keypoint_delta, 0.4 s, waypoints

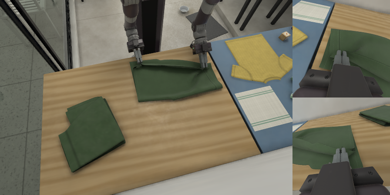R -44 800 642, 26 33 -91, -96 0 -28, 5. L 330 797 604, 18 55 -81, -98 1 -22, 5. Base. Camera 841, -1 89 45, 100 1 0

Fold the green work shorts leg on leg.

R500499501530501510468501492 L500499500470500494532499508 B500500500
